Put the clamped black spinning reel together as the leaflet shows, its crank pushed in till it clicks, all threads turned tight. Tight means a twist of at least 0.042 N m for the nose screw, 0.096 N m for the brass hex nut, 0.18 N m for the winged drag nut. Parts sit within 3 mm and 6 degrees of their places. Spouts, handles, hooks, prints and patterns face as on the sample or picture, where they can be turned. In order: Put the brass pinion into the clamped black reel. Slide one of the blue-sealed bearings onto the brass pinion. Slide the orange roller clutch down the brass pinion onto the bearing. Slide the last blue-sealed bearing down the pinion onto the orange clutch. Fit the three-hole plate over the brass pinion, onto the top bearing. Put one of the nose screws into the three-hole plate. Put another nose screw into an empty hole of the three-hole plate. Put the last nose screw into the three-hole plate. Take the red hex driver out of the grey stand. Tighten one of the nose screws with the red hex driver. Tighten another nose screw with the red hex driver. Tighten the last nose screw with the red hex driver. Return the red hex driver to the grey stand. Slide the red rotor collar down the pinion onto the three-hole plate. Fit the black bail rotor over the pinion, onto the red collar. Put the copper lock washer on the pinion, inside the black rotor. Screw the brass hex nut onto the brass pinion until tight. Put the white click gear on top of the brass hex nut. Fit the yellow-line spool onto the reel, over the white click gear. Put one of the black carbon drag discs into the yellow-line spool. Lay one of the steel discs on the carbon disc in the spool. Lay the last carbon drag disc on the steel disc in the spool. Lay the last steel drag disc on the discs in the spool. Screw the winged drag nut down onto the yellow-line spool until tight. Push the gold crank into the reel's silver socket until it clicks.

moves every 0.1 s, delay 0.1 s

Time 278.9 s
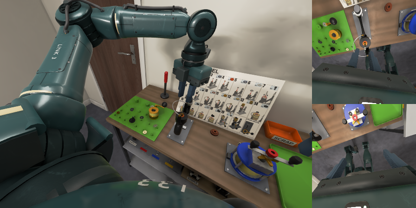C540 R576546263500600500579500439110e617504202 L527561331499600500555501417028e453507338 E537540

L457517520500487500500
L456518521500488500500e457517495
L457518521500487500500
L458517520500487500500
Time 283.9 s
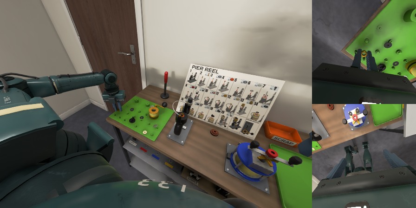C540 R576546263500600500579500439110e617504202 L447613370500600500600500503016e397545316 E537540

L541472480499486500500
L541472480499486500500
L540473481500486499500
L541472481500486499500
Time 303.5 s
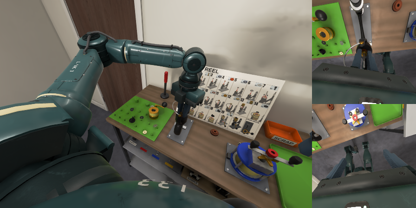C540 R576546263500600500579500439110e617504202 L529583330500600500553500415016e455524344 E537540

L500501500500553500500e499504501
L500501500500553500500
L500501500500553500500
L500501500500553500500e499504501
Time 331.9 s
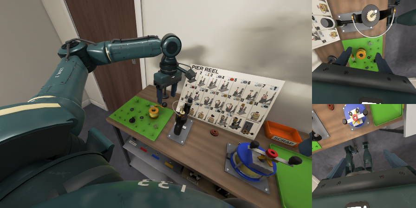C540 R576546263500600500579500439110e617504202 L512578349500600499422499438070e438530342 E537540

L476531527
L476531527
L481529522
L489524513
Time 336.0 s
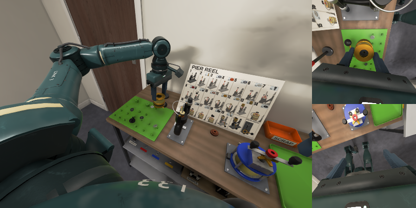C540 R576546263500600500579500439110e617504202 L507577355499600500430500429057e433532341 E537540

L517455481499493500500
L519457479500493500500
L522461475500493500500e524477500
L528473469500493500500e527478499
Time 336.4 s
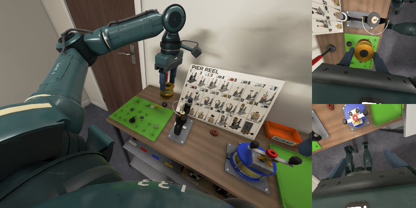C540 R576546263500600500579500439110e617504202 L515557346499600500438500422057e441524342 E537540

L531487465500493500500e530483499
L528501468500494500500
L522509475500495500500
L512515486499497500500
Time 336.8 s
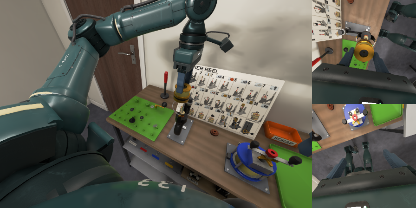C540 R576546263500600500579500439110e617504202 L527553332499600500446500416057e454516342 E537540

L504517496
L500512500
hold
hold
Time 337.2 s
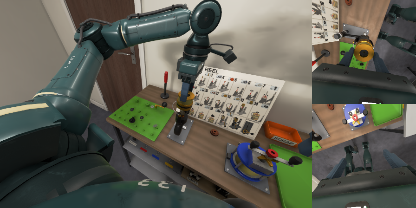C540 R576546263500600500579500439110e617504202 L529559330499600500448499415057e457518342 E537540

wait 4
L500500500
L500501500501499499500
L500502500
L500503500
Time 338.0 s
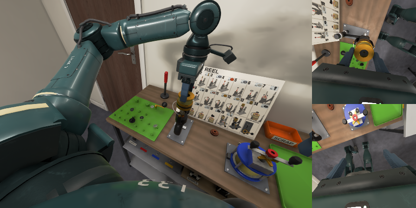C540 R576546263500600500579500439110e617504202 L529559330500600500448500414057e456518342 E537540

L500505500
L500505500
L500505500
L500505500
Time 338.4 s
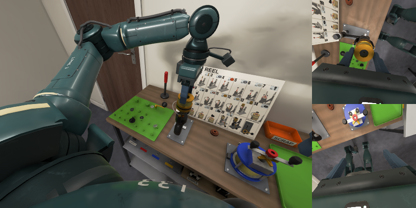C540 R576546263500600500579500439110e617504202 L529561330500600500448500414057e456519343 E537540

L500505500
L500504500
L500504500
L500505500
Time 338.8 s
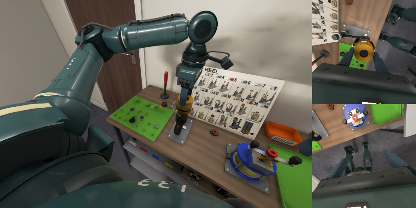C540 R576546263500600500579500439110e617504202 L529563330500600500448500414057e456520343 E537540

L500505500
L500505500
L500505500
L500505500
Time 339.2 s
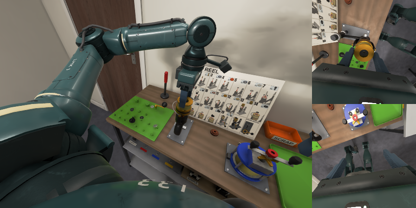C540 R576546263500600500579500439110e617504202 L529566330500600500448500414057e456521343 E537540

L500504500
L500504500
L500505500
L500505500e500500500
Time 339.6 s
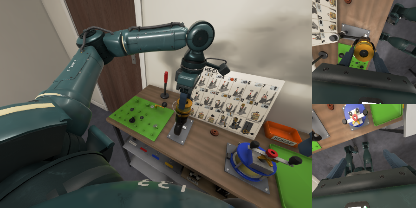C540 R576546263500600500579500439110e617504202 L529568330500600500448500414057e456522344 E537540

L500504500e500497499
L500504500
L500505500
L500505500
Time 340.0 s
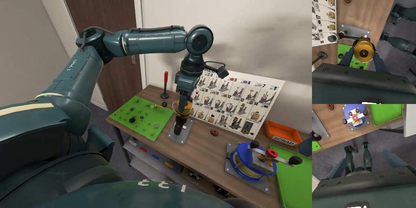C540 R576546263500600500579500439110e617504202 L529570330500600500448500414057e455522344 E537540

L500505500
L500505500
hold
L500501500
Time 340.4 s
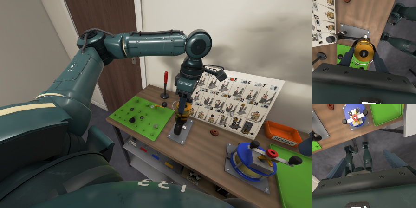C540 R576546263500600500579500439110e617504202 L529572330500600500448500414057e455523344 E537540

hold
hold
L500500500500500500510
L500500500500500500509
hold
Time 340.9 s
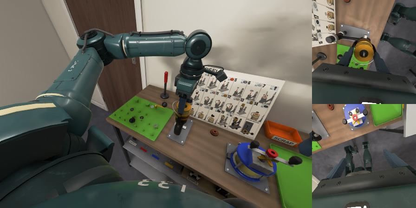C540 R576546263500600500579500439110e617504202 L529572330500600500448500414064e455523344 E537540

hold
L499494501
L498482501
L490479507500493500469
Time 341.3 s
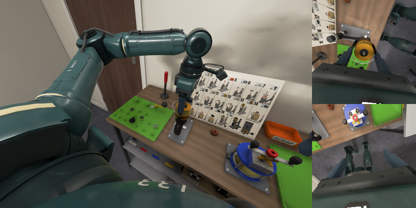C540 R576546263500600500579500439110e617504202 L529570330500600500448500414066e455523344 E537540

L475487516500480500500
L463498524500471500500
L460508526500468500500
L464517524500468500500e463510493
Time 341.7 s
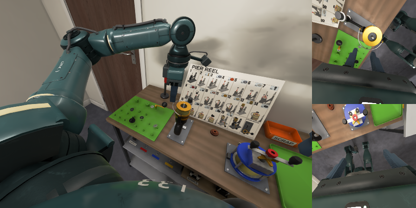C540 R576546263500600500579500439110e617504202 L517566338500600500478500402035e445523342 E537540

L468526521499468500500
L471532519500468500500
L472536518500468501500
L473536518500469500500
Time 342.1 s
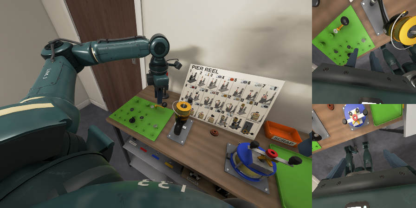C540 R576546263500600500579500439110e617504202 L503578347500600500528500404035e430529339 E537540

L474536517500469500500
L474536517500469500500
L474535518500469500500
L473536518500469500500
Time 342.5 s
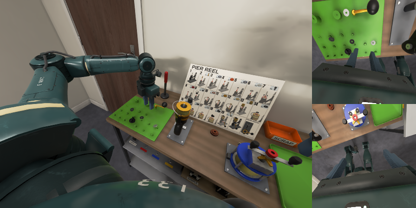C540 R576546263500600500579500439110e617504202 L491594355500600500569500428035e420536335 E537540

L474535517500470500500
L479532513500476500500e492504493
L488525508500486500500
L495515504501494500500
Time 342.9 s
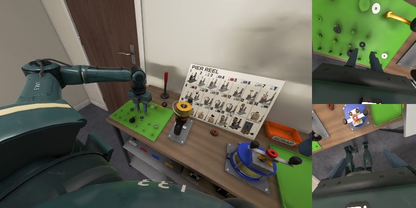C540 R576546263500600500579500439110e617504202 L481609361500600499592500460035e414540332 E537540

L498507501
L500501500
L500500500500500500500
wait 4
L501508500
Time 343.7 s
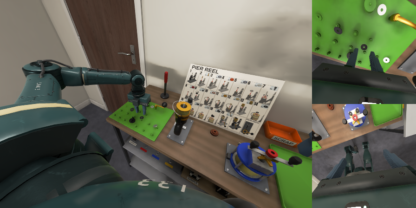C540 R576546263500600500579500439110e617504202 L480612362500600500593500463035e413541332 E537540

L501517500
L500521500500501500500
L500520500
L500515500
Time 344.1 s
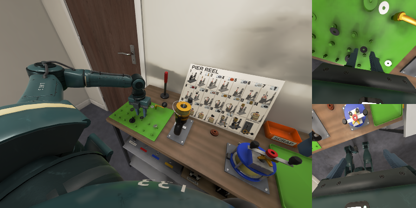C540 R576546263500600500579500439110e617504202 L481618362500600500593500463035e415542332 E537540

L500509500
L500504500
hold
hold
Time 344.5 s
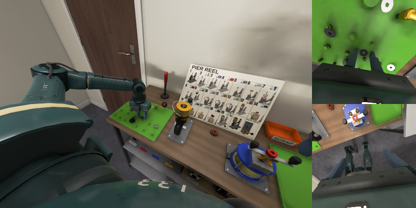C540 R576546263500600500579500439110e617504202 L481622362500600500593500463035e416543333 E537540

L500501500500500500484
hold
hold
hold
hold
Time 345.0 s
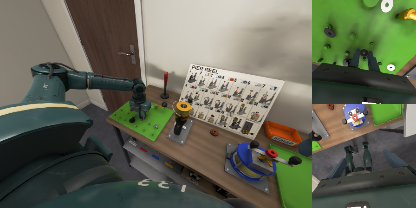C540 R576546263500600500579500439110e617504202 L481622362500600500593500462023e416543333 E537540

L500501500500500500495
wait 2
L501488499
L504474497
L512463492
L520459487
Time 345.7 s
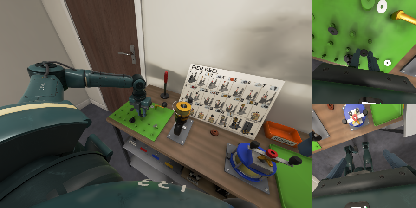C540 R576546263500600500579500439110e617504202 L482615361500600500593500463023e415542333 E537540

L525458484
L525459484e514486508
L525459483e515483508
L525458483
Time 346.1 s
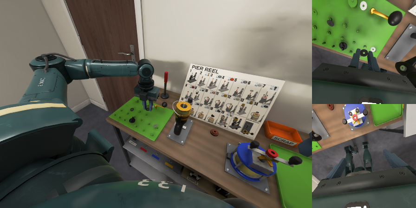C540 R576546263500600500579500439110e617504202 L493596354500600500593500462023e419537335 E537540

L525458483
L525459484
L525459484
L526459483
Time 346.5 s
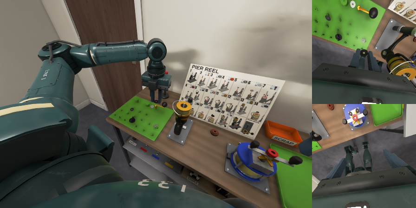C540 R576545263500600500579500439110e617504202 L504577347500600500593500462023e428530339 E537540

L530466481
L535473477e535478505
L539484474e539480504
L540495474e540486503
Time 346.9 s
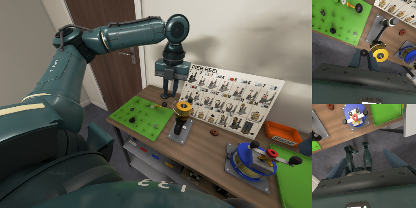C540 R576546263500600500579500439110e617504202 L518563337499600500593501463023e441521341 E537540

L530505481
L517510489
L508508495
hold
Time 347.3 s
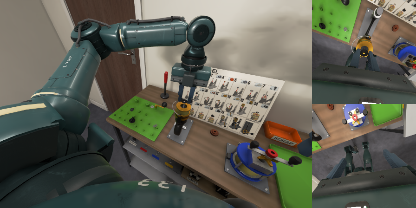C540 R576546263500600500579500439110e617504202 L529566330499600500593501463023e455518342 E537540

hold
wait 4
L499501500500501500500
hold
L500502501
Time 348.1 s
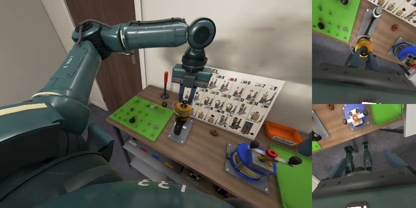C540 R576546263500600500579500439110e617504202 L529566330500600500592500462023e455518342 E537540

L500504501
L500506500
L500506500
L500506500
